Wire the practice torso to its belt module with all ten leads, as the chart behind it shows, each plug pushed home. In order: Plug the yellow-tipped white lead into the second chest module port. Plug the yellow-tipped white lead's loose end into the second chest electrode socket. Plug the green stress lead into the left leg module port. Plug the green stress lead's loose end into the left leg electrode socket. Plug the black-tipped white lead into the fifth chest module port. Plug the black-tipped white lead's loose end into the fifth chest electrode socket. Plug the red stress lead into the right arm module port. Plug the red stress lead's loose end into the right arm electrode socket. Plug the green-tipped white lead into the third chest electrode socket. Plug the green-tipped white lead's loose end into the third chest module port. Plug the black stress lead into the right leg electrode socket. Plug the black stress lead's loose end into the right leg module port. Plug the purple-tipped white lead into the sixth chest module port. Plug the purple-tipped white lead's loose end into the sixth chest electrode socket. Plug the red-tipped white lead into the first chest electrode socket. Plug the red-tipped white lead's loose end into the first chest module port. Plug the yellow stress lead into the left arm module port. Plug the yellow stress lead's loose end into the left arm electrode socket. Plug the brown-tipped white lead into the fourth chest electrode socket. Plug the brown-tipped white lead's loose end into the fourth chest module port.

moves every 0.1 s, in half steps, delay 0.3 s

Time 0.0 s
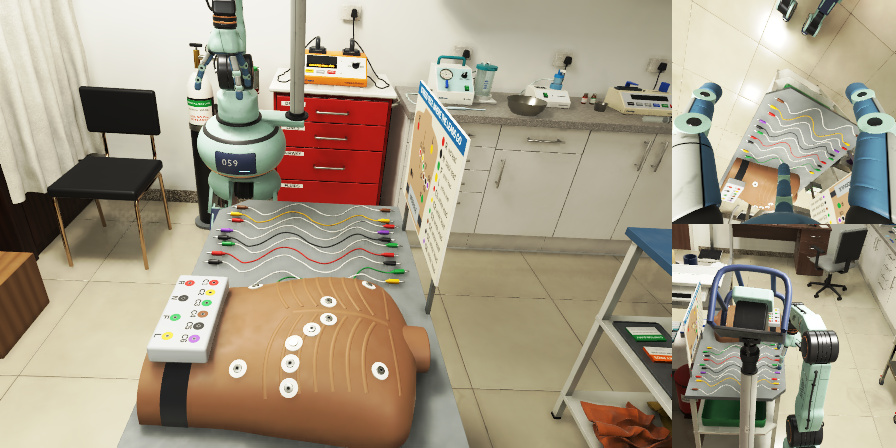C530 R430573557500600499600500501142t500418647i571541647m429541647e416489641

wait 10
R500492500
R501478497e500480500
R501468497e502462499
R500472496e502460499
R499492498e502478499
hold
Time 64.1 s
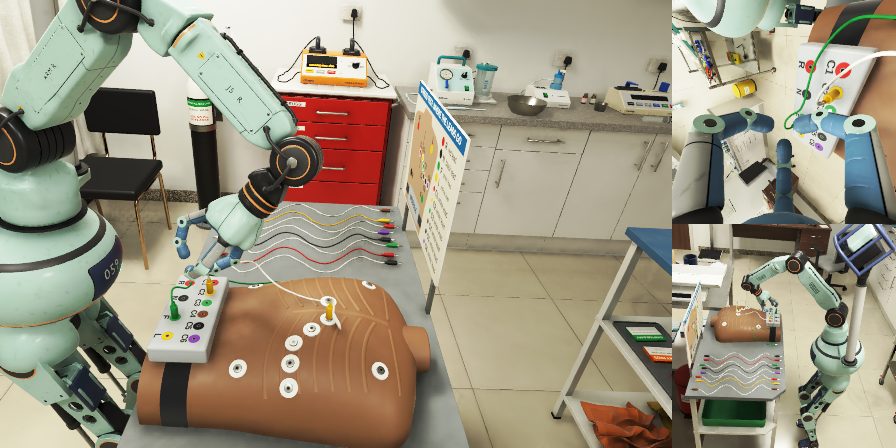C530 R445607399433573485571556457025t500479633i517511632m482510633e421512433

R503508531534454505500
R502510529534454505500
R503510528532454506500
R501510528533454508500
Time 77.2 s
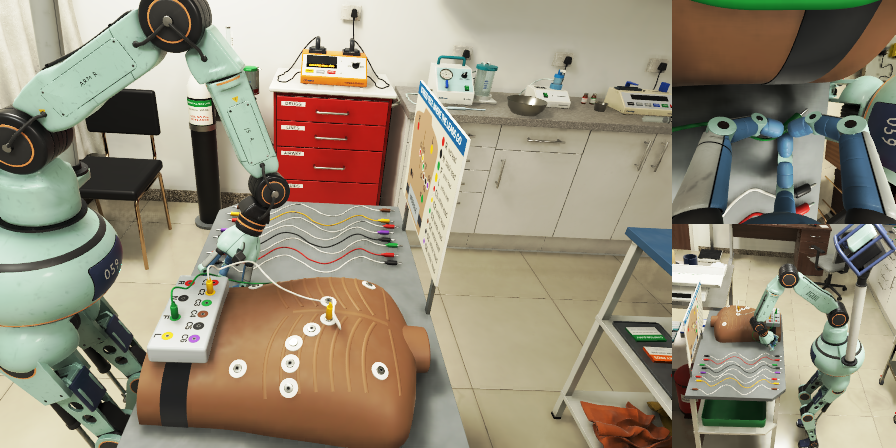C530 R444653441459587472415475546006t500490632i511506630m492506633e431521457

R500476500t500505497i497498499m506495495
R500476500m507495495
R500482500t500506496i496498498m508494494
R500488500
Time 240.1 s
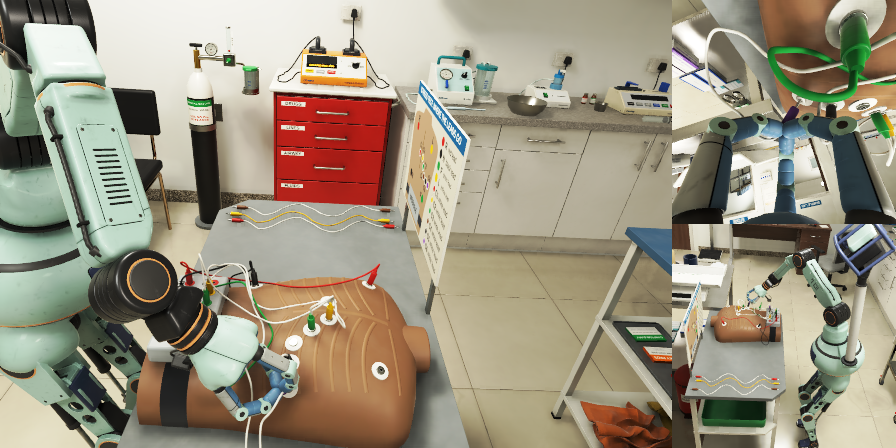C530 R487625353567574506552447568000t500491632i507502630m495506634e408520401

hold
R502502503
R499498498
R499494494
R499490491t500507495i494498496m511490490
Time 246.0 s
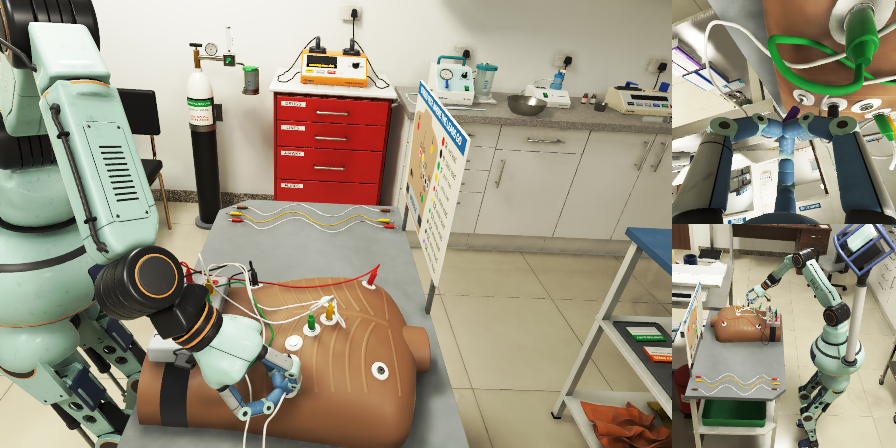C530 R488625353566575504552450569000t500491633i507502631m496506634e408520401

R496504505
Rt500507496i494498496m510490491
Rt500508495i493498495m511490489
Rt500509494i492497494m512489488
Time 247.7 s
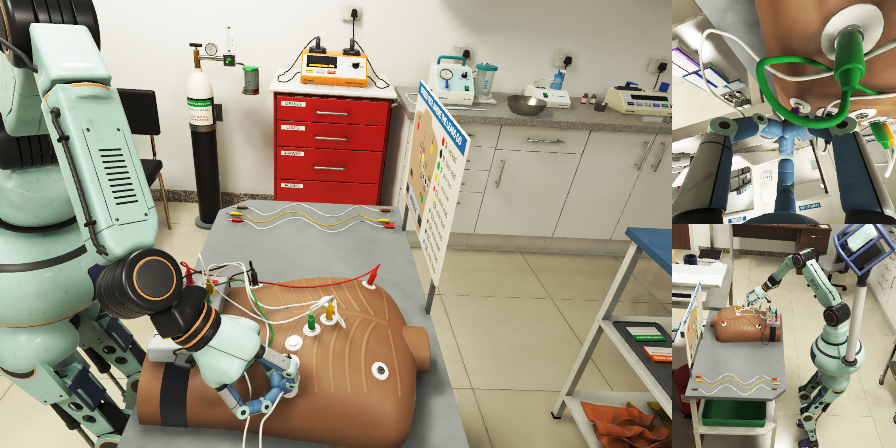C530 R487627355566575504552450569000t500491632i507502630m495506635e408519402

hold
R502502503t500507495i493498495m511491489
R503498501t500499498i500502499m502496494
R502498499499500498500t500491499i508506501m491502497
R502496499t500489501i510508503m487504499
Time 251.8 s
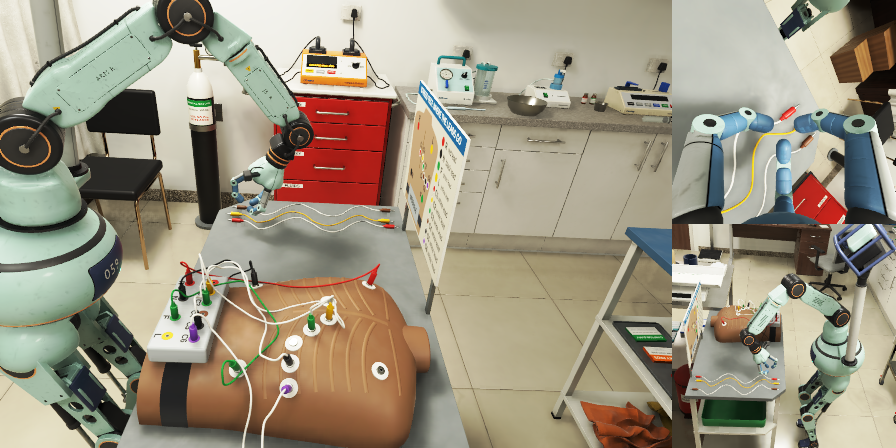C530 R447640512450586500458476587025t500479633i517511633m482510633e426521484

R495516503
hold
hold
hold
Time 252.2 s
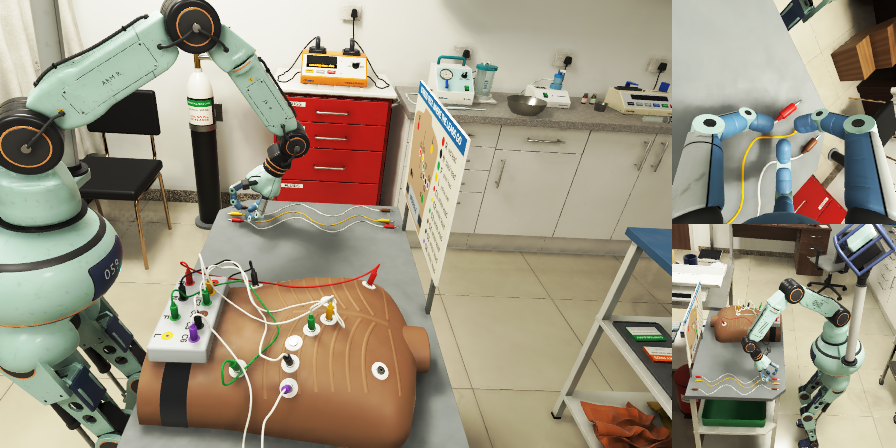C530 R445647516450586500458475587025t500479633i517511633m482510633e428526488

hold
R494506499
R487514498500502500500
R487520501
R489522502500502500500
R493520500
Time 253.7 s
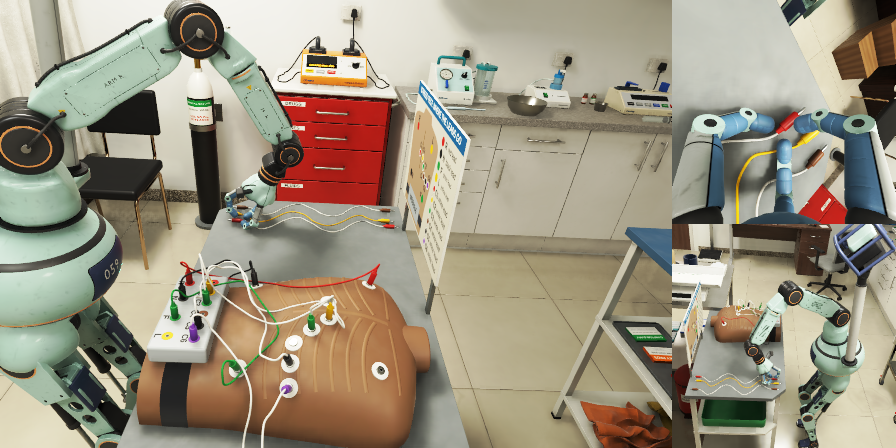C530 R442653516450587501460475588023t500480632i517510633m483510632e429529489

R498510501t500504500i499500500
Rt500504500i500501500m504497500
Rt500504500m504497500
Rt500499500m499499500
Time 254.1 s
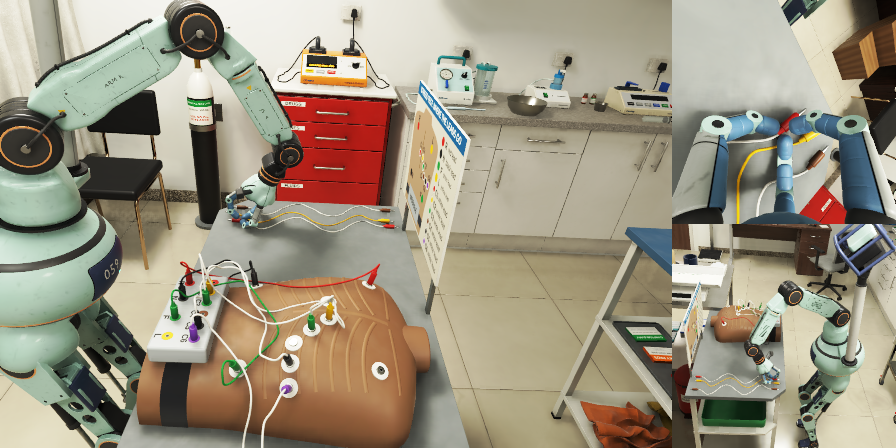C530 R442653516450587501459475588012t500486632i513507632m489507632e429529489

Rt500501499i496498499m502497498
R498508501t500503498i494497498m504496497
hold
hold
R499500498
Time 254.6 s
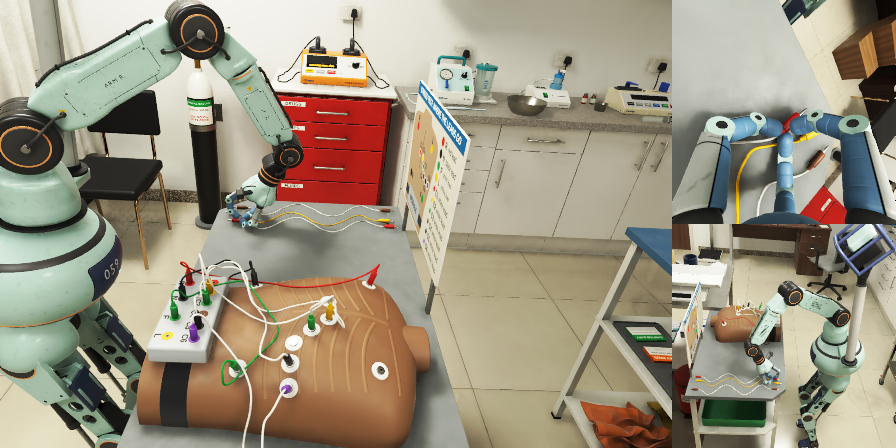C530 R442653516450587501460475588008t500489632i514507632m492506632e429529489

R499492498
R499484498
R500478500t500504498i497499499m505496496
R500476500i497498499m506495496
R500476500t500505497i497498498m506495495
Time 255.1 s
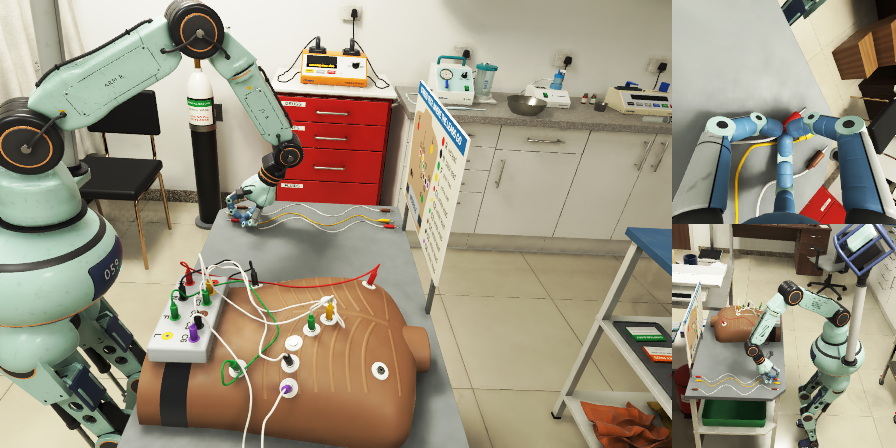C530 R442653515450587501460475588005t500490632i510505630m492506633e429528489

R500480500t500506496i496498497m507494494
R500486500t500505497i498499499m506495495
Rt500504498i499500500m505495496
Rt500505497i498499499m506494495
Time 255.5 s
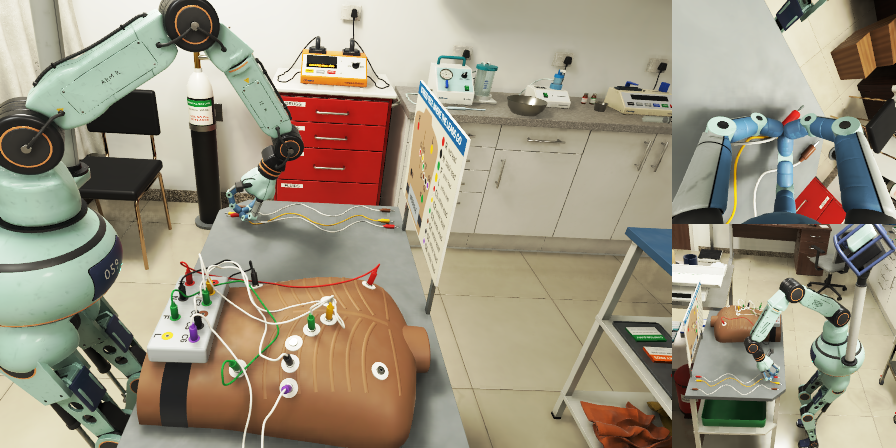C530 R442648515450587502459475588002t500490632i507504629m493506633e427525488

Rt500506497i497499499m507493494
hold
Ri497498498
Rt500506496i496498498m508493493
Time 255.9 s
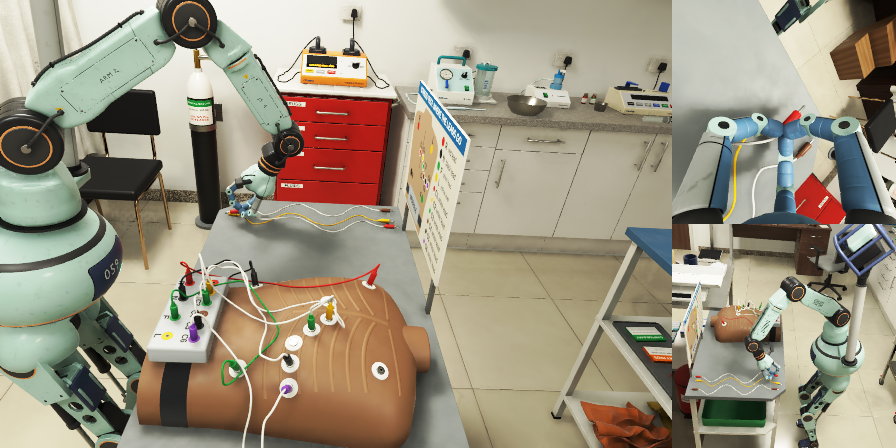C530 R442646515450587501459475588001t500491632i507504629m493506633e426524487

hold
hold
R502480496
R504458491499500498500
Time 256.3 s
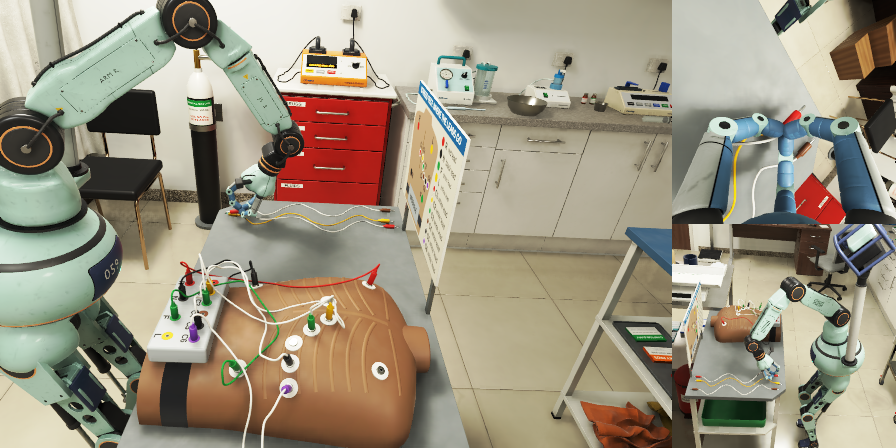C530 R442646515450587501459475588001t500491633i507504630m493507633e426524487

R508440479497502495500
R517432466495506489500
R526428451492508484500
R532428438491510477500i496498497m509492493
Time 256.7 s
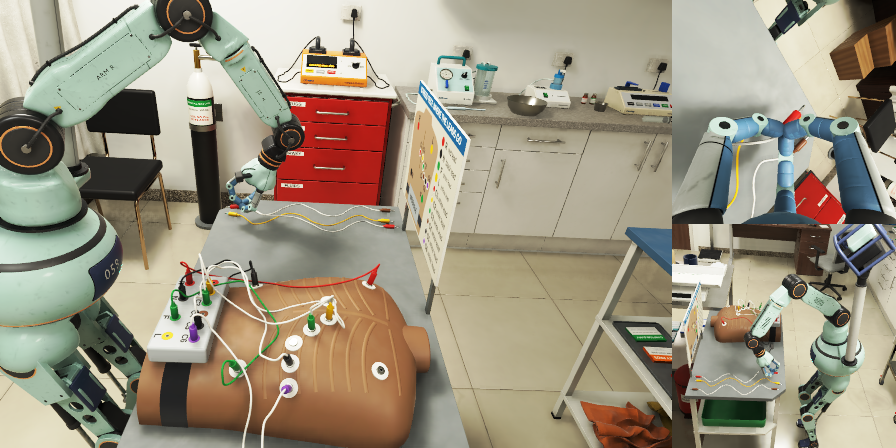C530 R443640514451587501459476588001t500491633i507503630m493507633e425521486

R536434429489512474500t500507495i495497496m510492492
R540438424487512471500t500508495i494497496m511491491
R542446420484514467500t500509494i493497495m511491490
R543450417485514465500
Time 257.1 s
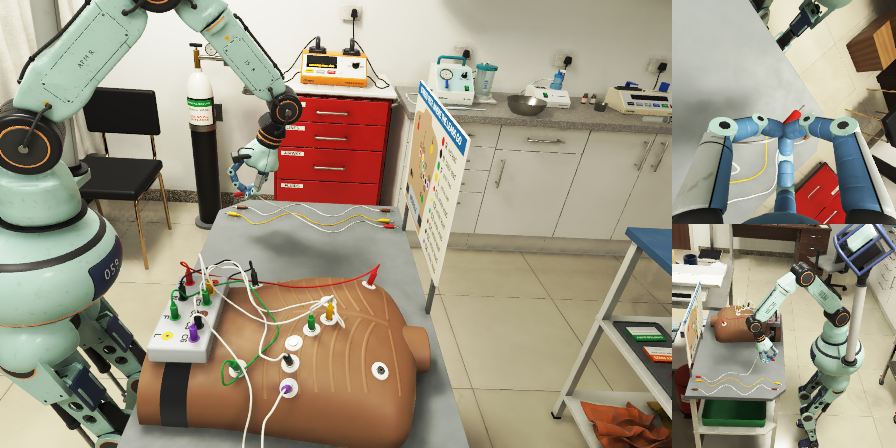C530 R450624502464593499463487592001t500491633i507503630m493506633e416508477

R542456415485514465500
R545462413484516463500
R547466412482518459500
R546468411482518459500
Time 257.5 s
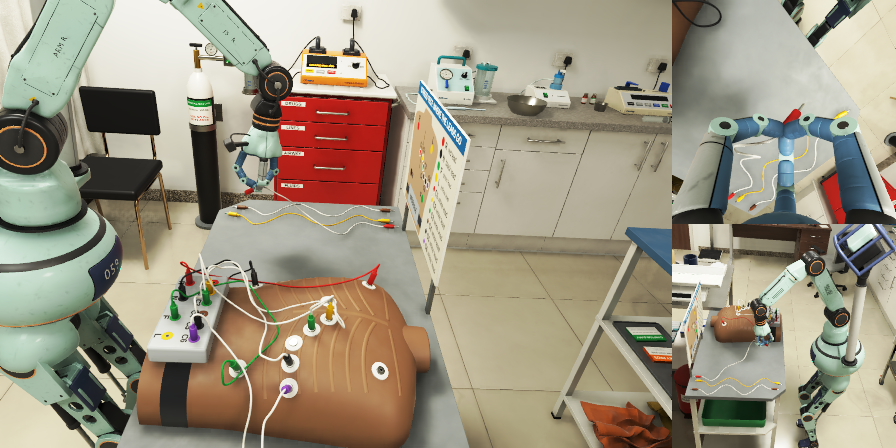C530 R459612484488599492472504596001t500492633i507503630m494507633e404497468

R546472411483516461500
R548476410483516461500
R549478408482518459500
R549482408484518458500
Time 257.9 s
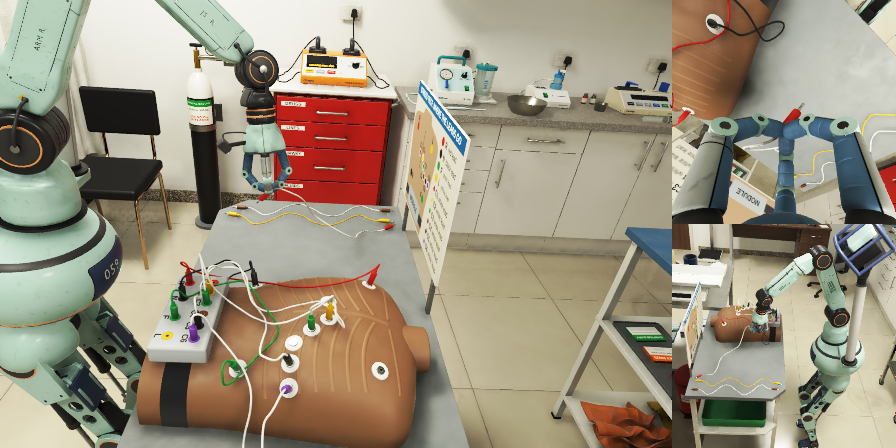C530 R470605464515597481489521597000t500492633i507503630m494507633e394491461

R550486410486516462500
R549488408485514465500
R551490407484514467500
R553494406486514469500
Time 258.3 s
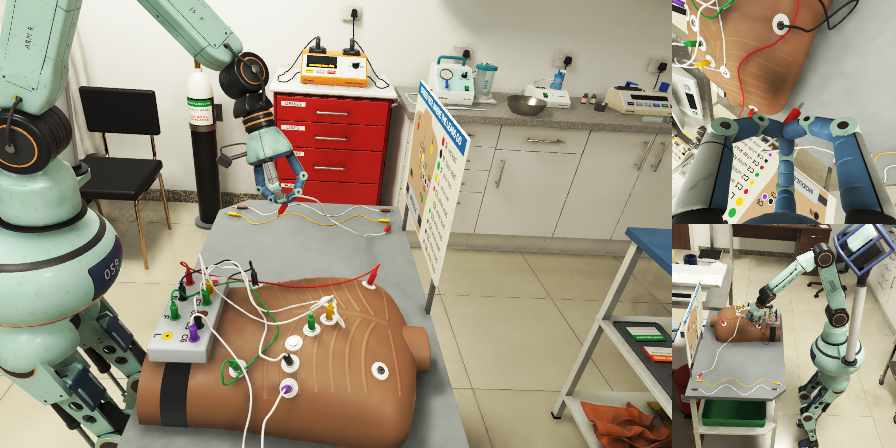C530 R481600443539586467510532594000t500492633i507503630m494507633e391490458

R553500406488512472500
R549508408490510476500
R543516417494506483500
R537524427496504490500
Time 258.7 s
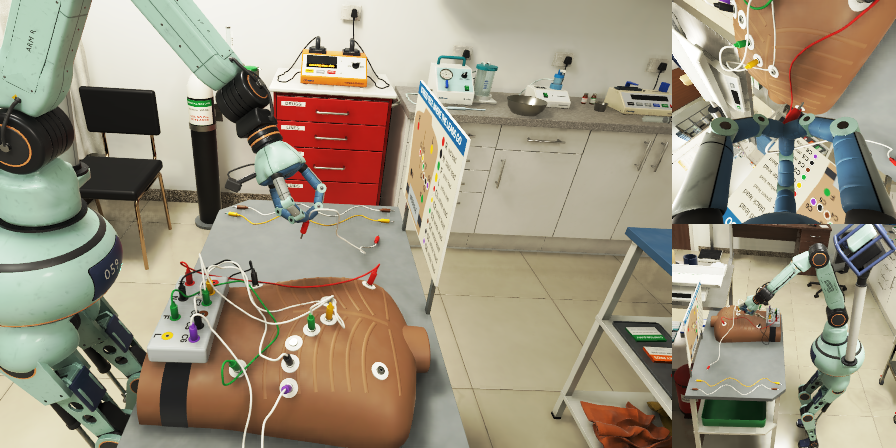C530 R492598422553572454527537589000t500492632i507503630m494507633e396492454

R531532443497502495500
R521538461
R511538479
R505530492t500507495i494497496m510491491
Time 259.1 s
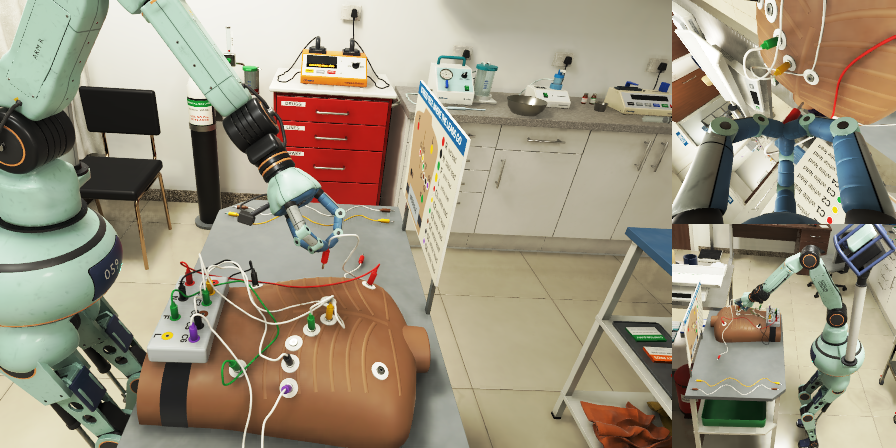C530 R501601405557565449535537586000t500492632i507503630m494507633e405497448

R501518497t500506496i496498497m508492493
hold
hold
hold
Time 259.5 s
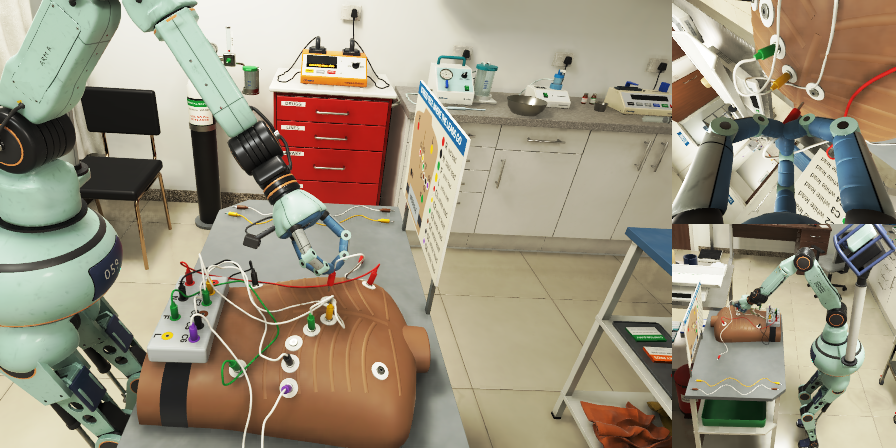C530 R503608401558564449535537586000t500492633i507503630m494507633e412502445

hold
R500502500502500499500
R497506499503500498500
R494508499504500500500
R494506499504500500500
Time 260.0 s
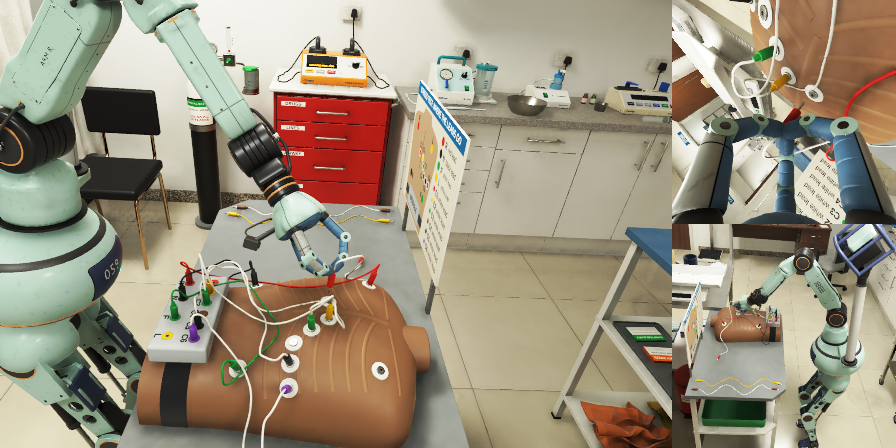C530 R503609401558564449535537586001t500492633i507503630m494507633e412502445

R496506500503500498500
R496508500505500497500
R496508500506500499500
R496508500504500500500
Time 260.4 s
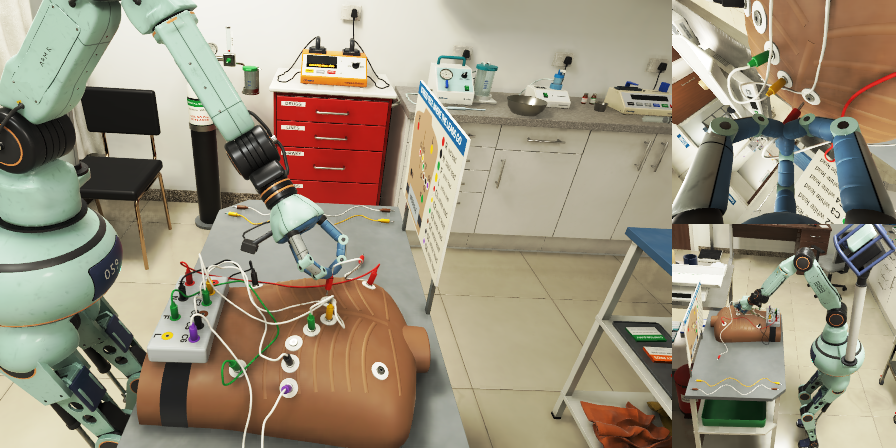C530 R502610400558565451535534587001t500492633i507503630m494507633e412502444

R499506498503500498500
R503506498502500499500
R506504499
R507504500
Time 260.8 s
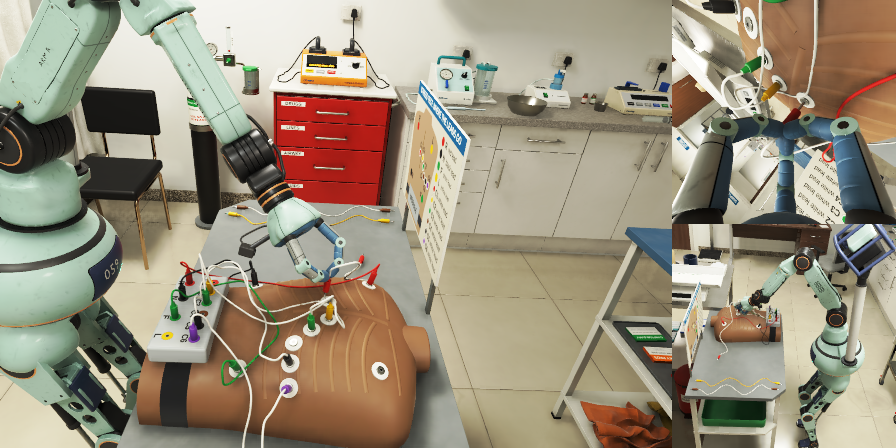C530 R501612401559566453536530588001t500492633i507503630m494507633e412502444

R506502501
R504502500
R506504499
hold
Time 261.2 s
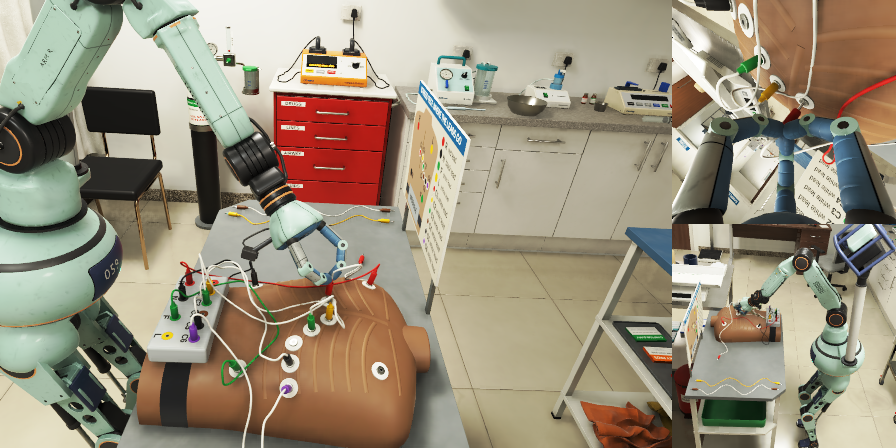C530 R503613400559566453536530588001t500492633i507503630m494507633e413503443

R503502501
R500504500
hold
R497504499
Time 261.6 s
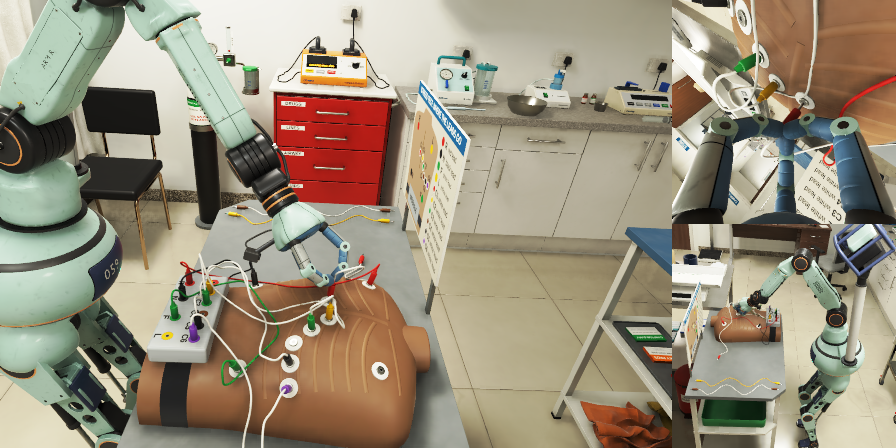C530 R504613400559566453536530588001t500492633i507503630m494507634e414504443

R496506500i495497497m509491492
R496506500t500508495i494497496m510491491
Rt500509494i493496495m511490490
hold
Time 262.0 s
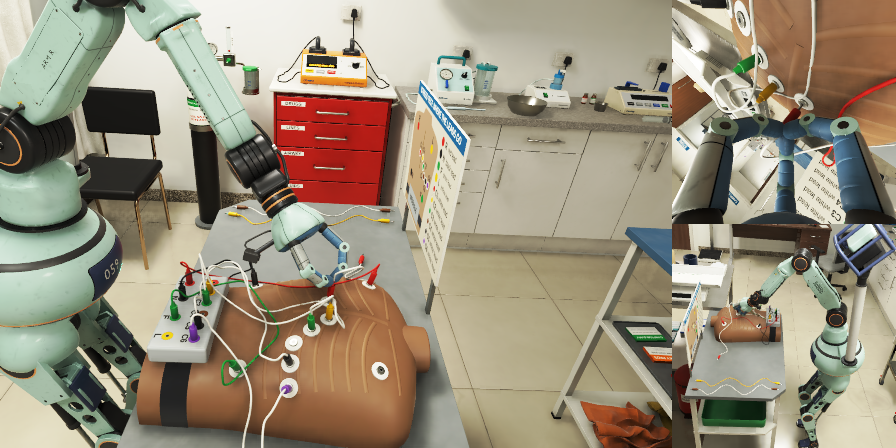C530 R503614400559566453536530588001t500492633i507503630m494507634e414504443

hold
R499508498
R499512498
R500512500
R500512500
